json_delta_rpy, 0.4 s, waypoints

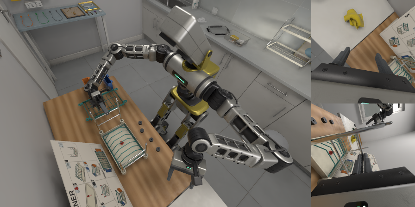R 506 -121 186, 0 100 0, 0 0 100, 5. L 425 365 252, 34 24 -91, 57 -82 0, 76. Base. Camera 590 359 852, -41 -45 -79, -80 60 7

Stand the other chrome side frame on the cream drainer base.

{"right": {"position": {"x": 0.3, "y": 0.0, "z": -4.0}, "rotation": {"roll": 0.0, "pitch": 0.0, "yaw": -0.1}, "grip": 0.00}, "left": {"position": {"x": -0.1, "y": 0.1, "z": -0.1}}}
